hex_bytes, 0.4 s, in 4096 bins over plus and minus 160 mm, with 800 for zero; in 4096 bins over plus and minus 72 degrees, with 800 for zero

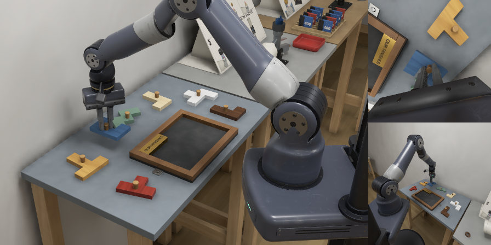R -217 811 1225, -1 100 0, -93 0 -36, 14. Base. Camera 887, 1 55 84, 100 -1 0

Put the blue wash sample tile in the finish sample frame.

AD74DD7168027F54E0FE9800800800
